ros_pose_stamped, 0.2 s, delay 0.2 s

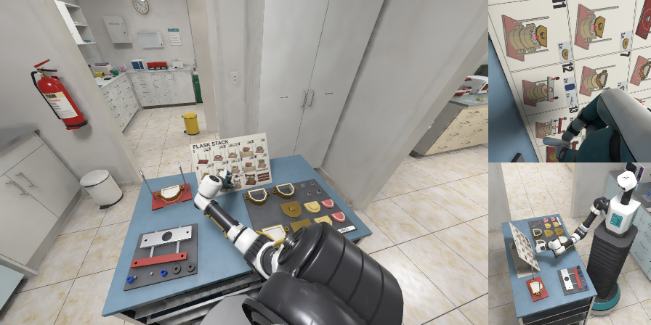R 470 -488 945, -30 -64 -71, 91 -42 0, 0, tips 16 38 124, 16 58 125, 7 45 62, -10 42 56, -22 41 51. Base. Head -51 38. Camera 49 -73 1558, 50 -61 -62, -77 -63 0
pose: {position: {x: 0.4701, y: -0.4882, z: 0.9455}, orientation: {x: 0.778, y: 0.499, z: -0.323, w: 0.204}}
gripper: {position: 0.0000}
thumb: {thumb_x: 0.0157, thumb_y: 0.0378, thumb_z: 0.1240}
index: {index_x: 0.0158, index_y: 0.0578, index_z: 0.1253}
middle: {middle_x: 0.0068, middle_y: 0.0449, middle_z: 0.0623}
ring: {ring_x: -0.0101, ring_y: 0.0424, ring_z: 0.0561}
little: {little_x: -0.0217, little_y: 0.0414, little_z: 0.0511}
base: {forward: 0.0000, left: 0.0000, turn_left: 0.000}
head: {pan: -0.883, tilt: 0.663}

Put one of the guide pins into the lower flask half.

pose: {position: {x: 0.4691, y: -0.4882, z: 0.9461}, orientation: {x: 0.778, y: 0.499, z: -0.322, w: 0.205}}
thumb: {thumb_x: 0.0173, thumb_y: 0.0483, thumb_z: 0.1208}
index: {index_x: 0.0179, index_y: 0.0473, index_z: 0.1213}
middle: {middle_x: 0.0068, middle_y: 0.0450, middle_z: 0.0622}
ring: {ring_x: -0.0106, ring_y: 0.0420, ring_z: 0.0566}
little: {little_x: -0.0213, little_y: 0.0414, little_z: 0.0511}
base: {forward: 0.0405, left: 0.0533, turn_left: 0.194}
